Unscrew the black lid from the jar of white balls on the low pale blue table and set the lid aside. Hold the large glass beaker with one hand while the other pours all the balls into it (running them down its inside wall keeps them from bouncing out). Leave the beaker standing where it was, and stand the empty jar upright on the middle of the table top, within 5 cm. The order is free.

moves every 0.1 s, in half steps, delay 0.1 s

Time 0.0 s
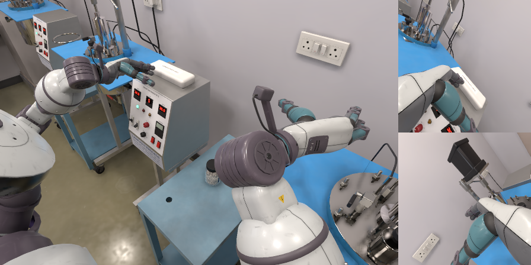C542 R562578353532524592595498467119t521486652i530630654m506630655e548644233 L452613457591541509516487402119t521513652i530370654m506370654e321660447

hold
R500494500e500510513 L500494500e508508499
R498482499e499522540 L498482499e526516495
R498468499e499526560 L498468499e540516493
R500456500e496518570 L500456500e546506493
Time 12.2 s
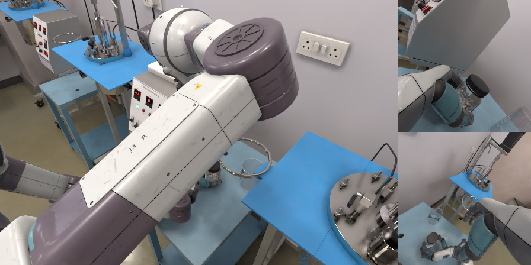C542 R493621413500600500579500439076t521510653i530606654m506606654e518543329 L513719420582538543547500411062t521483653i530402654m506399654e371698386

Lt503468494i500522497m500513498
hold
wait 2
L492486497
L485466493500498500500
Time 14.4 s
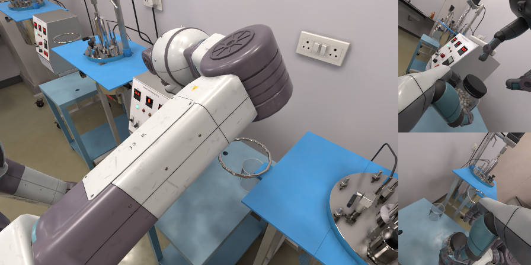C542 R494637413500600500579500439076t521510653i530606654m506606654e517546333 L493670412572537558562500422059t521482653i530404655m506401654e372701379

R488528486505500494500t500505500i500496500m500498500
R485546481506500492500t500502500i500498500m500499500
R486554482505500494500t500503500i500498500m500499500
R490556490504500495500t500499500i500501500m500499500e499524514
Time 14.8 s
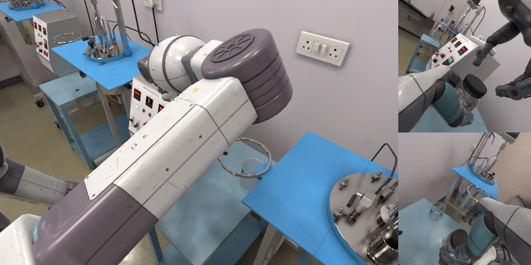C542 R492643410504600503579499439071t522512653i530603654m506605654e517548333 L493670412572537558562500422059t521482653i530404655m506401654e372701379

R495550496e499518512
R500536500
R500520500
R501510498
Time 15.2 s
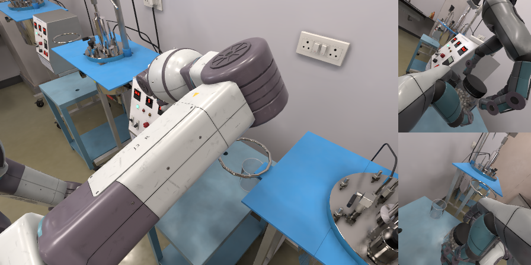C542 R491652410506600504579498439072t522512653i530604654m506605655e517552336 L493670412572537558562500422059t521482653i530404655m506401654e372701379

hold
hold
Rt500502500i500498500m500498500 L498498499t506468494i499520497
Rt500505500i500495500m500495500
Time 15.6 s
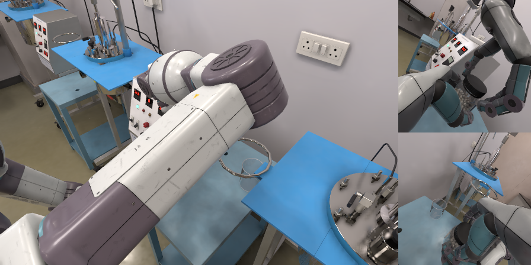C542 R491653409505600504579498439072t522512653i530604654m506604655e517553336 L493670412572537558562500422059t521482653i530404655m506401654e372701379

Ri500495500m500495500
Rt500505500i500495500m500495500
Rt500504500i500495500m500495500
Rt500499500i500495500m500495500
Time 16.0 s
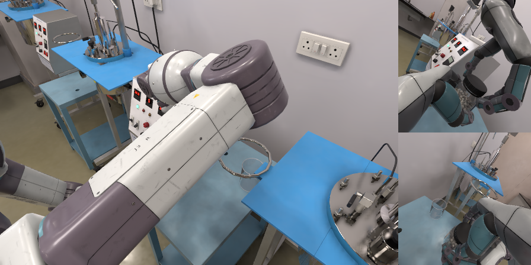C542 R491653409505600504579498439061t522517653i530598654m506599655e517553336 L493670412572537558562500422059t523481653i529404655m505401654e372701379

Ri500495500m500495500 Lt503469494i499520496
Ri500495500m500495500
Ri500501500m500495500
Ri500501500m500495500
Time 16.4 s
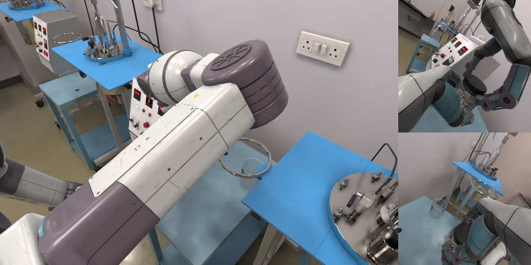C542 R491653409505600504579498439057t522515653i530593655m506592655e517553336 L493670412572537558563500422059t523481653i529404655m505401654e372701379

Rt500506500i500497500m500498500
Rt501518498i500488498m500495498
Rt502530495i500481496m500491497
Rt502532493i500480495m500489496
Rt502533493i499478495m500487496
Lt502469494
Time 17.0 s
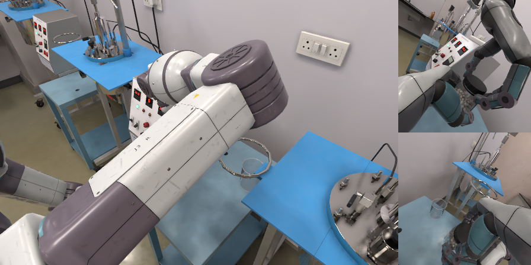C542 R491653409505600504579498439052t521519653i530591654m505590654e517553336 L493670412572537558562500422059t522482653i529404655m505401654e372701379

hold
Rm501488497
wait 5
L501500498
hold
hold
L498498499t501469494i501520496
hold
R497498500500498500500
R500498500500494500500
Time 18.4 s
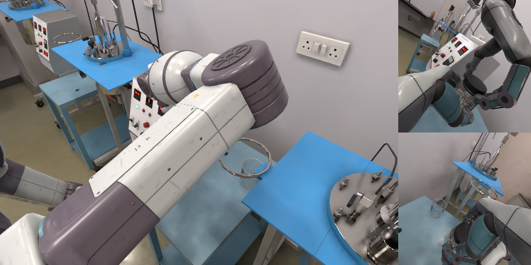C542 R491653409505600504579498439052t521519653i530592654m505590655e517553336 L492670412573537558562500422059t522481653i529404654m505401654e371701379

R500498500500486500500
R500498500498478499500 L501498498500502503500
R497498500498468499500 L500498500502504501500
R497498500498458499500 L498498499502506501500e486504495
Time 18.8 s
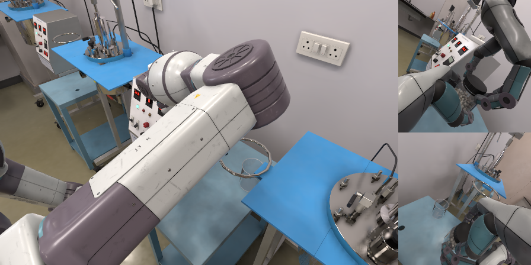C542 R491653409505600504584498446051t524519653i529592654m505590655e518552335 L493670412572538558563500422059t522481653i530404654m505401654e372701379

R497498500498448496500t495532493 L498498499502508501500e484508485
R498498499498438496500e509472472 L500498497502510501500e482510481
R497498500497430498500t491532493e530494458 L498498499502510501500t498469494m502511498
R498498499497428498500e542510449 L498498499502510501500
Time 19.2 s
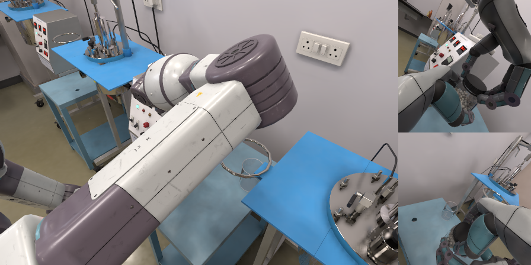C542 R491653409506600504597495476051t528519653i529592654m505589654e519548331 L493670412574538556560500420059t523481653i529403654m505401654e370702376

R500498500498428496500 L500498500502510501500
R500498500500428497500 L500500500500510500500
R498496499498428499500 L497498500500508500500
R498496496497430498500t503532493m502486495e533488434 L497498500502508501500
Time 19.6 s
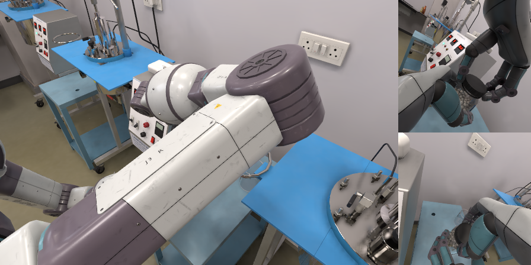C542 R491653410506600504596493526052t518519653i530591654m505591655e526549321 L493670412577538551555501416059t520481653i530404654m507401655e367702378

R500498497497430498500 L500500500502508501500
R500498497498430499500e531492430 L500500500502508501500t503469494
R500498497498430499500 L500500500500508500500
R500496497498430499500e528496431 L500498500500508500500
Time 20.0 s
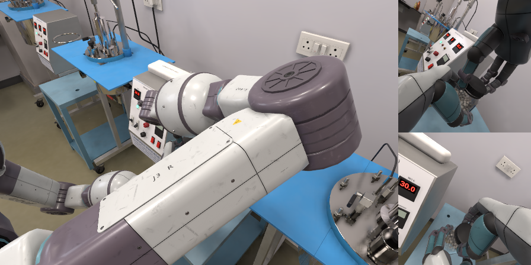C542 R490653409506600503572493569052t519519653i530591654m506591655e532548309 L493670412580538547550501414059t520482653i530404654m507401655e363701380

R500498497498430499500t504532493 L497500500502508501500
R501496498497430500500 L499498502502508501500
R501498498497430500500e522510441 L499500502502508501500
R501496498496430499500e514502455 L499498502500508500500t504468494i499519497
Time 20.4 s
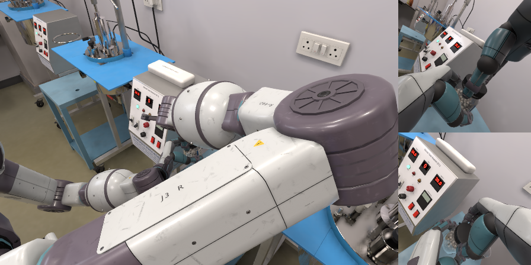C542 R490653409507600504531494595052t520519653i530591654m506591655e537547297 L493670411582538543546502411059t520482653i530404654m507401655e360700382

R501498498496436499500 L499500502500508500500
R501494498497444500500e482458497 L499496502500506500500
R498496499497450500500 L498498503500506500500
R501496498497456500500e476456512 L499498502500506500500
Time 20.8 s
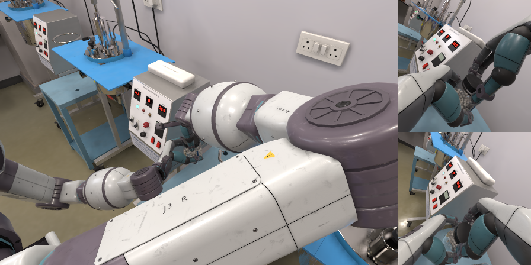C542 R490653409506600504487497599052t521519653i530592654m506591655e538544291 L493670411584538539541502409059t520482653i530405654m507401655e358700384

R503496500497462500500e501502498
R504498501497464500500e529554482 L499500502499504502500
R503498500497464500500e544592476 L499500502499504502500t505468494m500511498
R504498498497458500500 L500500500500506500500
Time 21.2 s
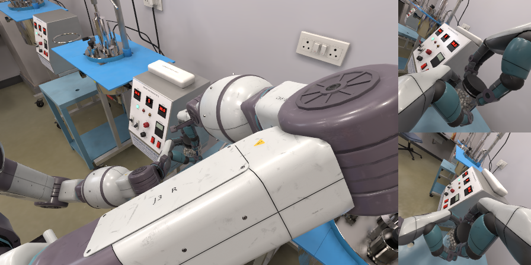C542 R490653409506600505459498591052t521519653i530591654m506591655e537544291 L493670411585538536538502408059t520482653i530404654m507401655e356699385

R502496497496450499500 L499498502500506500500
R501498498496442499500 L499498502500506500500
R501498498496436499500e515584517 L498500503500508500500
R502498497494432498500 L498500503500508500500
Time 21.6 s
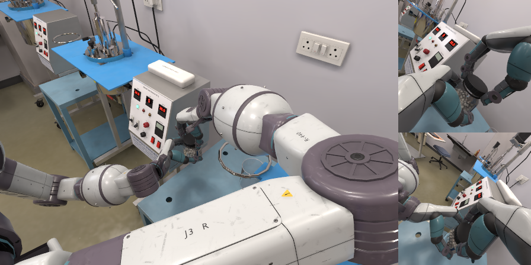C542 R490653409506600505431501572052t521519653i530592654m506591655e545564289 L493670411586538533535503406059t521482653i530405654m507401655e354699387

R501498498494430498500 L496498502500508500500
R501498498494430498500t503532493m500487496e490546555 L496498502500508500500
R501498498494430498500 L496498502498508499500
R501496498494430495500e479516567 L496498502498508499500
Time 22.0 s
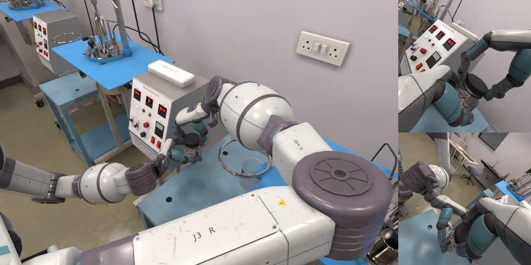C542 R490653408505600505405503531052t521519653i530592654m506591655e545577296 L493670411588539529530504405059t522482653i530405654m506401655e352697389

R501498498494430495500 L496500502500508500500
R502496501494430495500e471500571 L496498502500510500500
R502498501494430495500 L497498500500510500500
R500498500495430494500e466494570 L497498500500508500500
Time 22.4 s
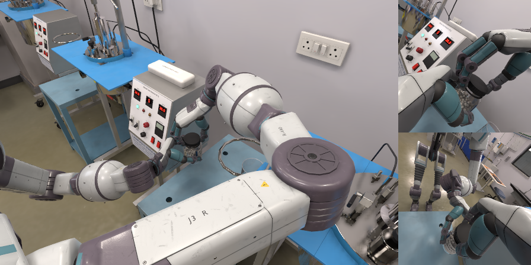C542 R491653408504600506402505483052t521519653i530592654m505591655e541580308 L493670411589539524525504403059t522482653i530405654m506401655e349696392

R500498500495430494500 L497500500500508500500
R500494500495432494500e463480565 L497498500498508499500
R500496500495434494500e463472558 L497496500498508499500t502466493i500522496m500513497
R500496500495442494500 L498496499500508500500
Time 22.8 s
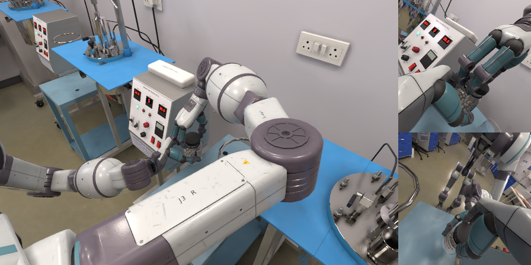C542 R491652409504600505422507438051t521519653i530591654m505590654e534579321 L493671411590539519519504402059t521482653i530404654m506401655e346694394

R498498499495456496500
R500498500497474498500e485490519 L498496499
R500494500 L498498499500502500500
R500490500500498497500
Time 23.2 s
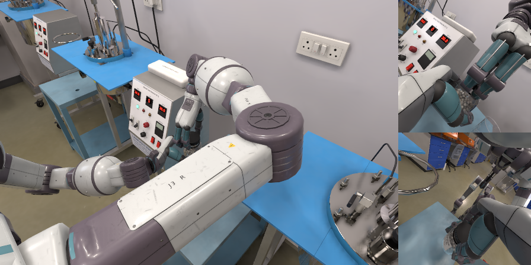C542 R491652409504600505446506416051t521519653i530591654m505590654e530577328 L493670411591539516516504401059t521482653i530405654m506401655e344693396

hold
hold
hold
hold
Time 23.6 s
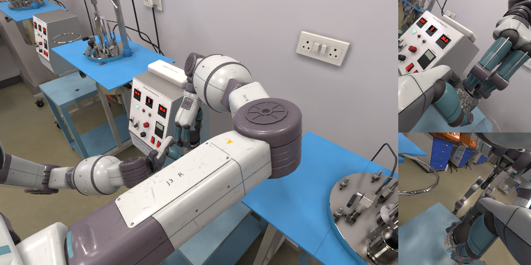C542 R491651409506600504447507416051t521519653i530591654m505590654e529575328 L493670411591539516515504401059t520482653i530405654m506401655e344693396

hold
hold
hold
hold
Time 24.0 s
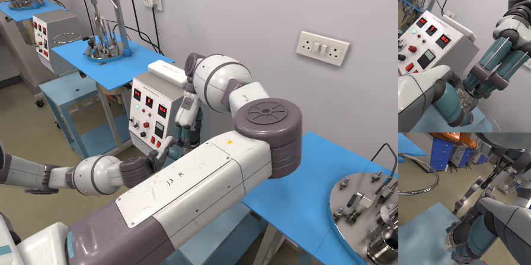C542 R491651409506600504446507416051t521519653i530591654m505590654e529575328 L493670411591539516515504401059t520482653i530405654m506401655e344693396

hold
hold
hold
hold
